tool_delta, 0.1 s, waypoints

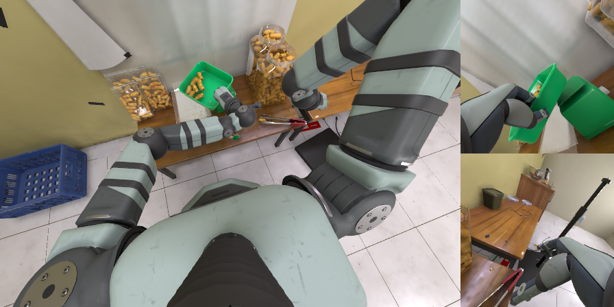R 299 489 394, 0 91 40, 99 -5 11, 81, tips 13 -10 103, 18 89 104, 3 90 105, -11 90 102. L -39 513 440, -27 85 45, 51 53 -68, 0, tips 16 -34 104, 18 -46 106, 3 -41 104, -8 -36 47. Camera 671, 0 93 36, 100 0 0

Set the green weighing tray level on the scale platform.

R500500500500500499500 L514496506500502505501t502473486i498517492m501509494r500501501
